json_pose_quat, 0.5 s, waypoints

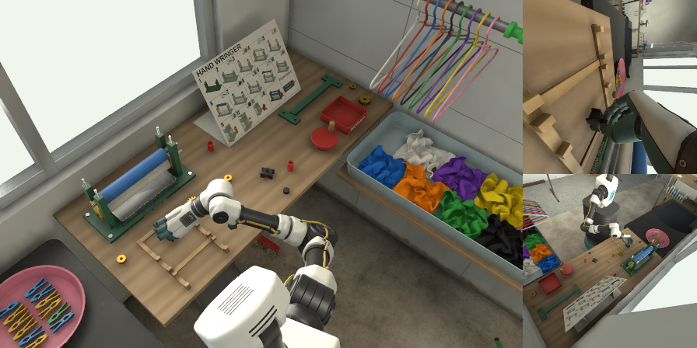R 558 -313 41, 70 -7 -71, 11 99 1, 13, tips 20 40 124, 22 61 124, 4 74 125, -13 74 122, -27 76 109. Base. Camera -35 236 1255, 28 -56 -78, -89 -45 0
{"arm": {"position": [0.558, -0.313, 0.041], "rotation": [0.383, 0.052, 0.922, -0.016], "gripper": 0.013, "thumb": [0.020, 0.040, 0.124], "index": [0.022, 0.061, 0.124], "middle": [0.004, 0.074, 0.125], "ring": [-0.013, 0.074, 0.122], "little": [-0.027, 0.076, 0.109]}, "base": [0.000, 0.000, 0.000]}

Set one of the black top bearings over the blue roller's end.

{"arm": {"position": [0.558, -0.313, 0.074], "rotation": [0.382, 0.052, 0.923, -0.016], "gripper": 0.000, "thumb": [0.022, 0.050, 0.121], "index": [0.021, 0.055, 0.122]}}
